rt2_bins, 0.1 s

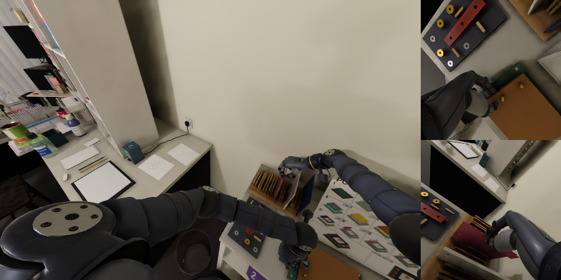R 672 -77 157, 1 7 -100, 12 99 7, 0, tips 15 41 124, 24 52 126, 7 52 125, -10 41 58, -21 40 53. L 385 -205 40, -12 -71 -69, -12 -68 72, 19, tips 15 -30 125, 24 -64 125, 6 -64 125, -10 -40 66, -22 -39 60. Base. Camera 125 41 739, 67 37 -64, 48 -88 0

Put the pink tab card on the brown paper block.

0 128 129 134 128 128 128 255 128 128 128 128 128 128 128 128 128 128 129 126 128 129 127 129 132 132 128 128 128 204 128 128 128 128 128 128 128 128 128 128 128 128 128 128 128 128 128 128
